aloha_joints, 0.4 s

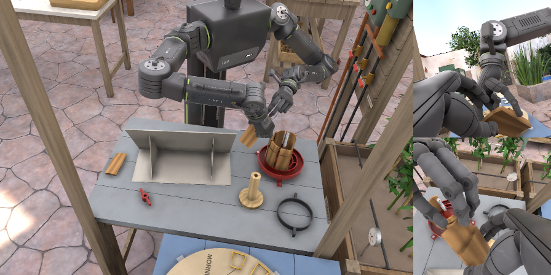R joints 98 51 -101 107 110 -66 30, 437 -128 1107, -59 12 -80, 73 51 -46, 44, tips 12 9 104, 20 65 105, 5 67 105, -8 35 47, -18 35 42. L joints 45 35 -62 129 23 -35 63, 426 -80 1147, 12 -75 -65, -69 40 -60, 29, tips 13 -18 105, 20 -60 106, 6 -60 105, -9 -34 55, -18 -33 50. Torso joints 831. Base. Camera 1031 -722 1837, -61 39 -69, 52 86 3
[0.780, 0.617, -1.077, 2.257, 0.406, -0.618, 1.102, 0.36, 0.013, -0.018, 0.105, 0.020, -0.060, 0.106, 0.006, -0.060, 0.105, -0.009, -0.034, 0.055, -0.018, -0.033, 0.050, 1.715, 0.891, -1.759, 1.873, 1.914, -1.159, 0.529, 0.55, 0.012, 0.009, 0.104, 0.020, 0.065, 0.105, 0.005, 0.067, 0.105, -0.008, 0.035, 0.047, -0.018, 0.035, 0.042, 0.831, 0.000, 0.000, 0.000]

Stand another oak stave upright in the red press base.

[0.762, 0.552, -1.098, 2.205, 0.369, -0.628, 1.092, 0.36, 0.013, -0.018, 0.105, 0.020, -0.060, 0.106, 0.006, -0.059, 0.105, -0.009, -0.034, 0.055, -0.018, -0.033, 0.050, 1.715, 0.892, -1.758, 1.873, 1.914, -1.157, 0.528, 0.37, 0.015, 0.030, 0.101, 0.019, 0.053, 0.103, 0.005, 0.056, 0.103, -0.009, 0.036, 0.047, -0.018, 0.035, 0.042, 0.831, 0.000, 0.000, 0.000]
